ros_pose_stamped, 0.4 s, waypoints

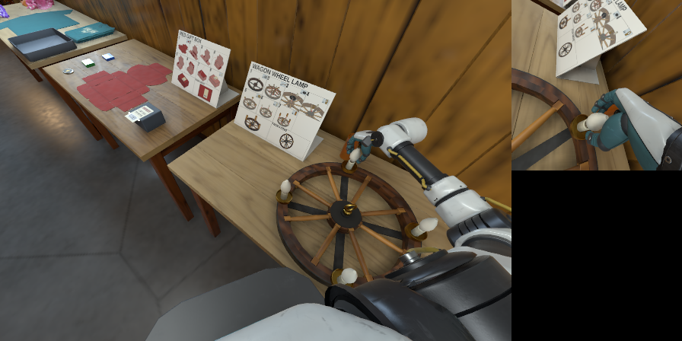R 445 -568 917, -2 1 -100, 100 -7 -2, 37, tips 15 20 124, 23 73 126, 6 73 125, -10 40 66, -22 39 59. Base. Camera 66 -32 1503, 59 -21 -78, -34 -94 0
pose: {position: {x: 0.4445, y: -0.5684, z: 0.9170}, orientation: {x: -0.731, y: -0.682, z: 0.005, w: 0.008}}
gripper: {position: 0.0375}
thumb: {thumb_x: 0.0150, thumb_y: 0.0204, thumb_z: 0.1243}
index: {index_x: 0.0234, index_y: 0.0727, index_z: 0.1257}
middle: {middle_x: 0.0063, middle_y: 0.0730, middle_z: 0.1251}
ring: {ring_x: -0.0098, ring_y: 0.0402, ring_z: 0.0659}
little: {little_x: -0.0215, little_y: 0.0388, little_z: 0.0595}
base: {forward: 0.0000, left: 0.0000, turn_left: 0.000}

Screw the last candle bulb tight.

pose: {position: {x: 0.4450, y: -0.5700, z: 0.9176}, orientation: {x: -0.503, y: -0.864, z: 0.001, w: 0.009}}
gripper: {position: 0.0378}
thumb: {thumb_x: 0.0148, thumb_y: 0.0199, thumb_z: 0.1243}
index: {index_x: 0.0234, index_y: 0.0725, index_z: 0.1256}
middle: {middle_x: 0.0063, middle_y: 0.0734, middle_z: 0.1247}
ring: {ring_x: -0.0098, ring_y: 0.0402, ring_z: 0.0660}
little: {little_x: -0.0210, little_y: 0.0389, little_z: 0.0595}
base: {forward: 0.0001, left: 0.0000, turn_left: 0.000}
